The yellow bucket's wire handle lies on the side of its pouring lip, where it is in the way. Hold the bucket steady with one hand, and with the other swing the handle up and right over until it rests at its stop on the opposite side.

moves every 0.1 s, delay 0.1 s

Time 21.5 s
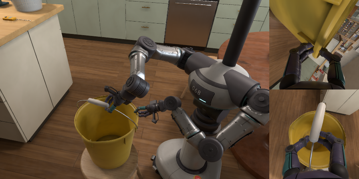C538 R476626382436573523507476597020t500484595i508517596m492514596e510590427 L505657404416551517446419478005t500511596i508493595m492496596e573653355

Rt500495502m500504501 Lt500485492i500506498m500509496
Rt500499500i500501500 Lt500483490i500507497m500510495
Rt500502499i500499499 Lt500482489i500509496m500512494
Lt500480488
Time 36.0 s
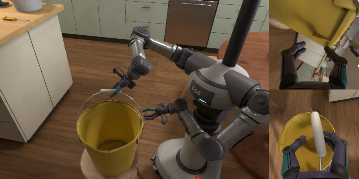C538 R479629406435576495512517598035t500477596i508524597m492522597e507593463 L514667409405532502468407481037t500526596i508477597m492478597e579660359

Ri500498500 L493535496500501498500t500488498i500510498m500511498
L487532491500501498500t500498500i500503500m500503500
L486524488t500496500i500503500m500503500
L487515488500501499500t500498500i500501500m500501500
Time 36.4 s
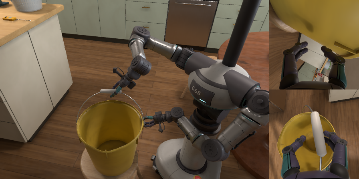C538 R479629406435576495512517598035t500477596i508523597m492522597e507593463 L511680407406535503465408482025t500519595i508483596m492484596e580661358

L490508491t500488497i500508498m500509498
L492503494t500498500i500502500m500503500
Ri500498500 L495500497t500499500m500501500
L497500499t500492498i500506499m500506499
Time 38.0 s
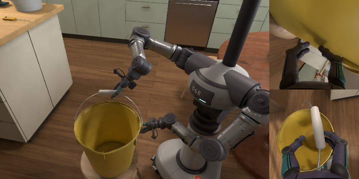C538 R481633408437577489510522597039t500475596i508525597m492524597e507596469 L504683403407535504464408482018t500515595i508486596m492486597e578659358

R500516515493501496500t500496500i500504500m500505500
R499516515492501495500t500497500m500503500
R499518515492500495500
R499520514492500494500m500501500 L499499500
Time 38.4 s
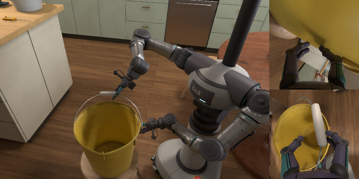C538 R480640414442580481513532594046t500471596i508529597m492529597e510602479 L504683403407535504464408482019t500516596i508486596m492486597e578659358

R499522512492500494500
R499523510493499494500
R499523507493499494500 L500500499t500501500
R499523505493499494500
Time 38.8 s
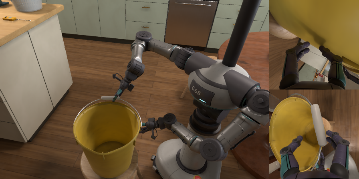C538 R480650419450582472515541590048t500470596i508529597m492530597e514607485 L504683403407535504464408482019t500516596i508486596m492486597e578659358

R499522503494498495500 L499500500
R499519501495498496500 L499500500t500500501
R499516500494499496500
R499513500494499497500
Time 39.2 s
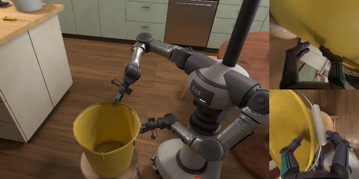C538 R480659420456582464517547587048t500470596i508529597m492530597e515610487 L504683403407535504464408482019t500516596i508486596m492486597e578659358

R500508500
Lt500500499
hold
hold
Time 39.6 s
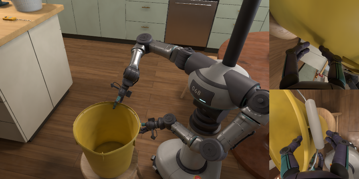C538 R480661420458581460517550585048t500470596i508529597m492529597e515611487 L504683402407535504464408482018t500515596i508486596m492486597e578659358

R501499499t500498500i500502500m500501500 L502499500
R502499499501500500500 L505497500t500502500i500498500m500498500
R503499499502500500500t500495500i500505500m500505500 L509496500m500497500
R504496500t500499500i500501500m500502500 L513495499i500498500
R505487501t500496500i500504500m500504500 L518492499t500504500i500496500m500496500
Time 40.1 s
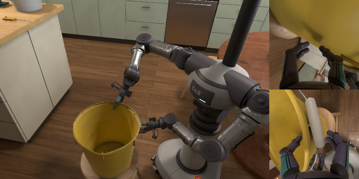C538 R481661419458582461517549585053t500467596i508532597m492532597e515611487 L506682402407535504464408482021t500517596i508484596m492484597e579659356

R506476503t500496500i500504500m500504500 L521488499t500502500i500498500m500498500
R507466503 L521484499t500505500i500495500m500495500
R507460502 L519480499t500502500i500498500m500498500e508502492
R508459502 L516476499t500505500i500495500m500495500e505500494
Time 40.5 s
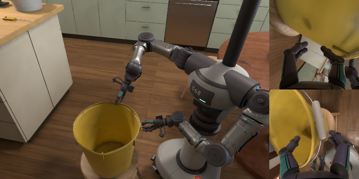C538 R483650420458582461517549585061t500464596i508536597m492535597e518609490 L515676402407536504464408482028t500520596i508481597m492480597e583660352

R508461502 L512476499t500501500i500498500m500499500
R506469501 L508480499t500504500i500495500m500496500
R505478501 L505485500t500505500i500495500m500495500
R503488501 L502492500
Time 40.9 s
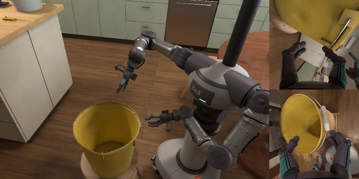C538 R486635421458582461517549586062t500463596i508536597m492536597e519606491 L519667402407536504464408482035t500523596i508477597m492478597e583659350

L500497500i500497500
L500499500
hold
hold
hold
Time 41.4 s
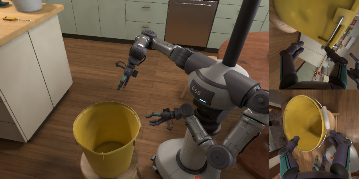C538 R486633421458582461517549586062t500463596i508536597m492536597e519606491 L520666402407535504464408482042t500527596i508474597m492474597e583659350

hold
hold
hold
hold
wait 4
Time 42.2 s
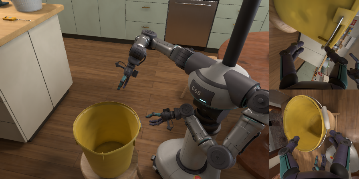C538 R486633421458582461517549586062t500463596i508536597m492536597e519606491 L520666402407535504464408482042t500527596i508474597m492474597e583659350

hold
hold
hold
hold
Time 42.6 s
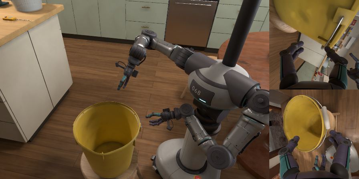C538 R486633421458582461517549586062t500463596i508536597m492536597e519606491 L520666402407535504464408482042t500527596i508474597m492474597e583659350

done
